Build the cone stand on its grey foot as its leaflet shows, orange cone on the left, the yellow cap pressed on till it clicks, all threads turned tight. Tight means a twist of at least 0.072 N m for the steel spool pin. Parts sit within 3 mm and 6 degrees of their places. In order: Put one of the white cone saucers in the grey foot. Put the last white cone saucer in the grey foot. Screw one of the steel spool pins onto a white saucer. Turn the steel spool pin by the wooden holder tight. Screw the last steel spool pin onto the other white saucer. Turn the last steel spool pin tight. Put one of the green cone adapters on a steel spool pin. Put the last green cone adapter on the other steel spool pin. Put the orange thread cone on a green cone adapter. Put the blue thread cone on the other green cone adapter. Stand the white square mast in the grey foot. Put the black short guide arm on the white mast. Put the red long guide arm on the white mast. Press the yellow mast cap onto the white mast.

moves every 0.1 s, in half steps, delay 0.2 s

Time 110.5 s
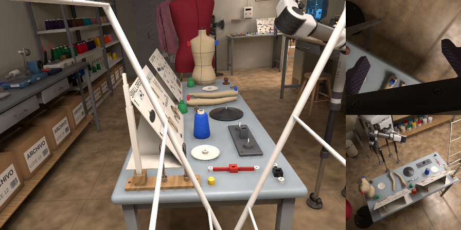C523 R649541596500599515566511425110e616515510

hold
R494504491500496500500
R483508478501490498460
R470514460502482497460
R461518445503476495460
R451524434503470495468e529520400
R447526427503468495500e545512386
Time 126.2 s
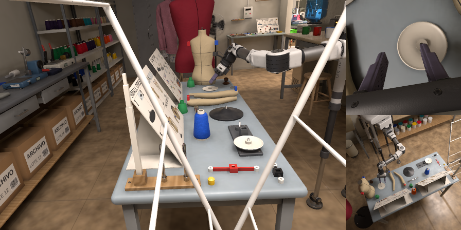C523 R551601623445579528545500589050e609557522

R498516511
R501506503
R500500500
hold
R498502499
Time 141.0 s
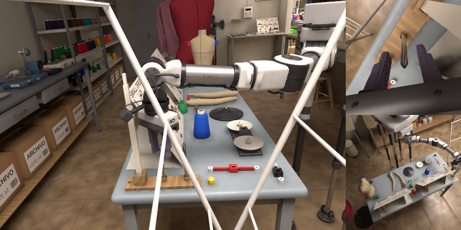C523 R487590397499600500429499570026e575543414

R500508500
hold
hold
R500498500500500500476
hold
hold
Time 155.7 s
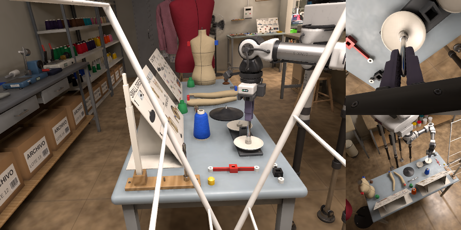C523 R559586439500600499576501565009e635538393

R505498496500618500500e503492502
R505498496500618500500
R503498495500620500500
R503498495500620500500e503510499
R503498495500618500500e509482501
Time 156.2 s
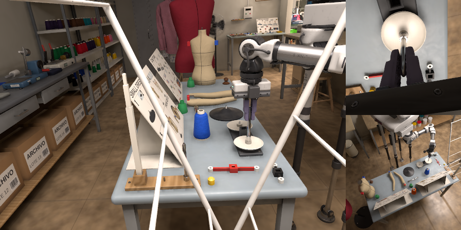C523 R560586439500600500594500467009e635541393

R502498497500618500500
R502498497500620500500
R500498496500620500500
R501498498500612500510
R501498498500572500506
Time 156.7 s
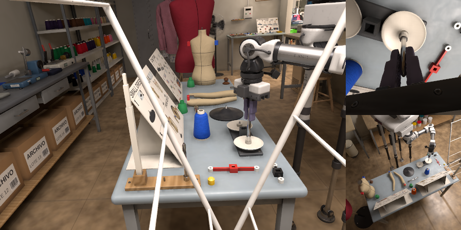C523 R560586439500600500529500404009e635542393

R501498498500530500500
hold
hold
hold
hold
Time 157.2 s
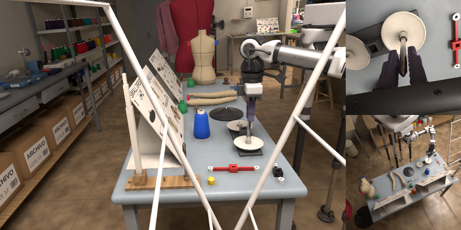C523 R560586438500600500487500401015e635543393

hold
R500500500500454500500
R500500500500408500500
R500500500500384500500
R500500500500382500500
R500500500500382500500
R500500500500382500500
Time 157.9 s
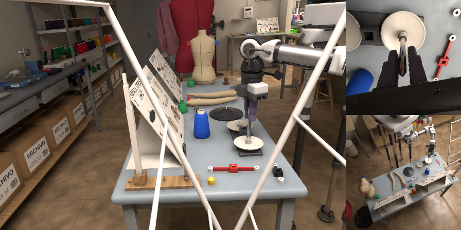C523 R560586439500600500546500411015e636539393

R500500500500382500500
R500500500500380500500
R500500500502382501500
R500500500502382501500
R500500500500382500500
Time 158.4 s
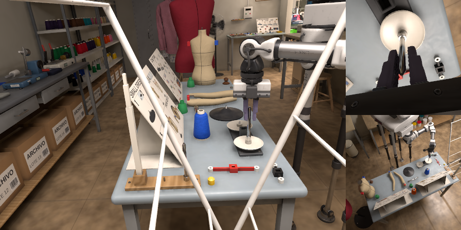C523 R560586439500600499600500496015e637531394

R500500500500382500500
R500500500500382500500
R500498500500382500500
R500498500500382500500
R500500500500382500500
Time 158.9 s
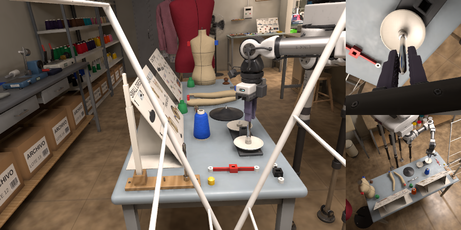C523 R560586439500600499545501589015e638523396

R500500500502382501500
R500500500502382501500e505492503
R500500500500382500500e503500499
R500500500500382500500e498494503
R500500500500382500500e500500500
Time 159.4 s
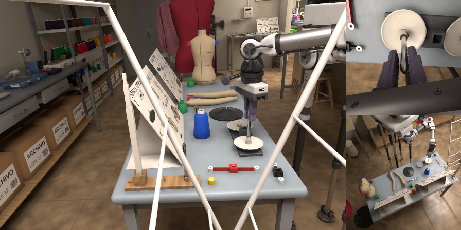C523 R560586439500600500454500589015e639517397

R500500500500382500500e500498500
R500500500500382500500e499508497
R500500500500382500500e497502501
R500500500500382500500
R500500500500388500500
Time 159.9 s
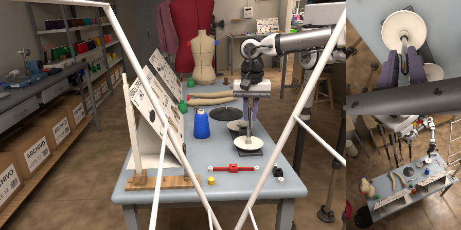C523 R560586439500600500400500505015e639517397

R500500500500426500500
hold
hold
R500500500500500500485
hold
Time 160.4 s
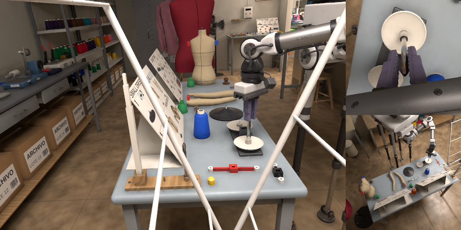C523 R560586439500600499417499445015e639512399

hold
hold
hold
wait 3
R502500501500548500500
R502500501500594500500e500540486
